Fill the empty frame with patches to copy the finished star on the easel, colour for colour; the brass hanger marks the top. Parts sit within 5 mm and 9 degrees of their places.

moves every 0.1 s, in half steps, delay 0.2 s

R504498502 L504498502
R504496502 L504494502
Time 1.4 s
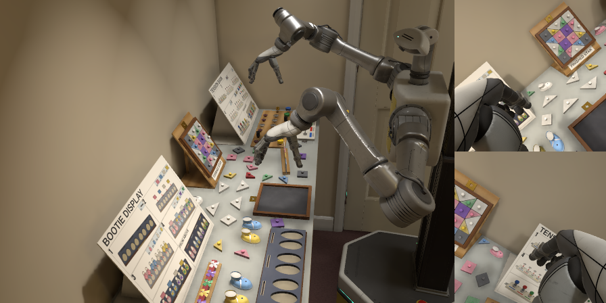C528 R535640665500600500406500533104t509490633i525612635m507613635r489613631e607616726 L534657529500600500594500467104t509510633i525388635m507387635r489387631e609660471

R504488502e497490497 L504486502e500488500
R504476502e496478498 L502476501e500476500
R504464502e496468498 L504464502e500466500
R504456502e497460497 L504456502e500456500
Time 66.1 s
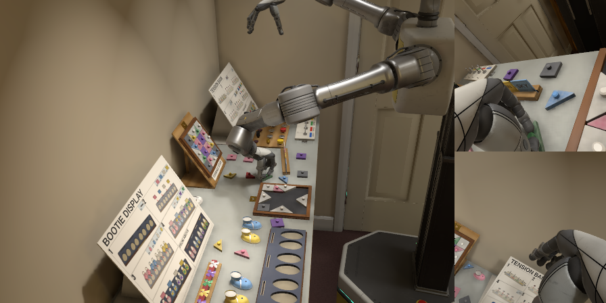C528 R536590665495600502406495533104t509490633i525612635m507613635r489613631e608565727 L529716603504600504424506435000t517462623i519439625m507453580r489457571e550615535

Lt501494498
Lt501494498i501505498m500500496r500500497
L504494502m500500497r500500497
L504474502t500496499i500503499m500500497r500500497e497484503
L503452499500504500500m500500497r500499498e496472500
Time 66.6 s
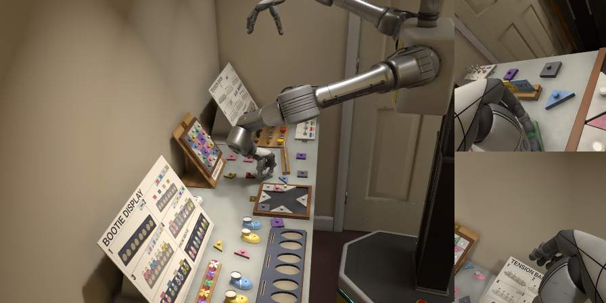C528 R536590665495600502406495533104t509490633i525612635m507613635r489613631e608565727 L529717603504600504424506435000t518461622i519439624m507453576r489457568e550615535

L502446490500516500500m500500499e498470499
L502452479500532500500
L505464467500554500500m500500501
L506476457498570499500t500497499r500500501e493498527
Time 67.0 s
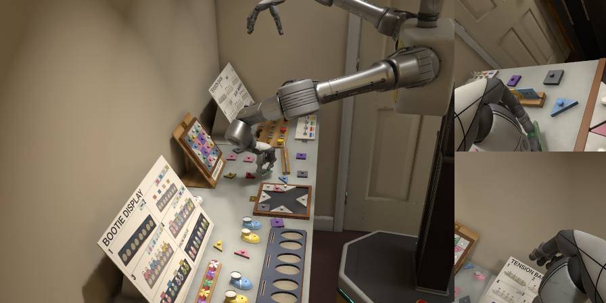C528 R536590665495600502406495533104t509490633i525612635m507613635r489613631e608565727 L529708601504600504419506441000t518461622i519438624m507453573r489456565e550608533

L505486452498578499500m500500501e489502536
L504494450498580499500t500497499m500500501e489504536
L507498449497580501500t500497499e493502525
L507498449497580501500t500497499m500500501e495496522
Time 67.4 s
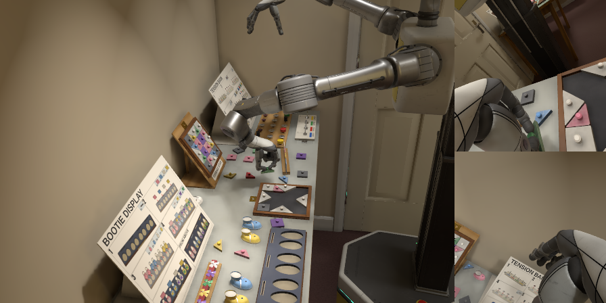C528 R536590665495600502406495533104t509490633i525612635m507613635r489613631e608566727 L530703592505600502401505488000t518461622i519438624m507453574r489456566e549607537

L507502449497580501500t500497499e495498517
L504508450497580501500t500497499r500500501e497502507
Re497508497 L505514452497574501500e501504503
L505516459497564501500e500506500
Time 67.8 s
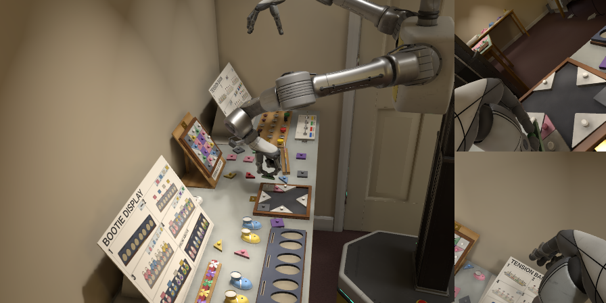C528 R536590665495600502406495533104t509490633i525612635m507613635r489613631e608566726 L531704580505600499411505545000t518461622i519438624m507453575r489456566e548606538

L504522471497544501500e500510504
L504526485497524501500
L503514497
hold
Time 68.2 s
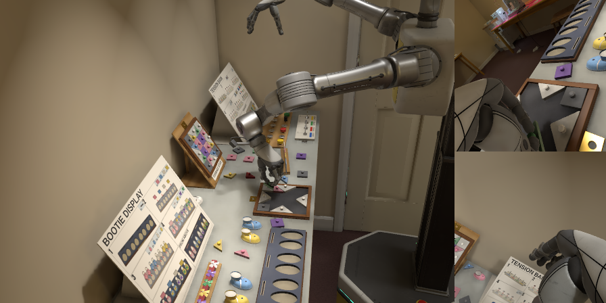C528 R536590665495600502406495533104t509490633i525612635m507613635r489613631e607565727 L531708573504600496435505576000t518461622i519438624m507453575r489456567e549607537

L502498501
hold
hold
L502498501500502500500
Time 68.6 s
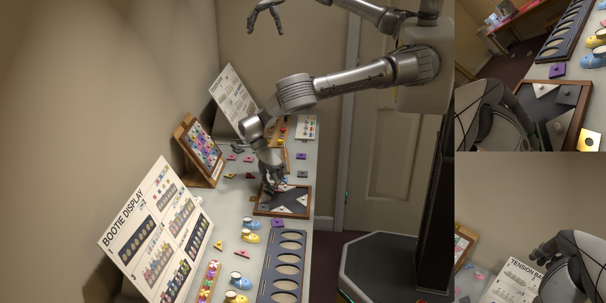C528 R536590665495600502406495533104t509490633i525612635m507613635r489613631e607565727 L531710572503600496437505578000t518461622i519438624m507453575r489456567e549607537

L501500498
L500502496
L500504496500502500500
L501508498
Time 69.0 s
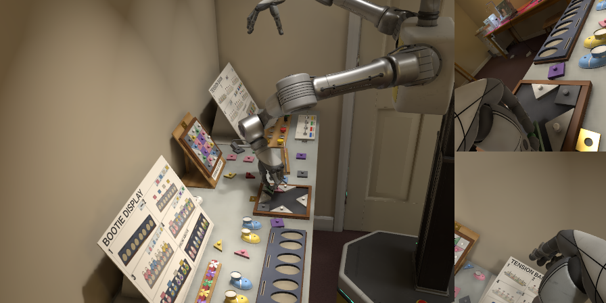C528 R536590665495600502406495533104t509490633i525612635m507613635r489613631e607565727 L530710572504600496438505578000t518461622i519438624m507453575r489456567e549608537

L502510501
L504512502
L502512501
L499510502
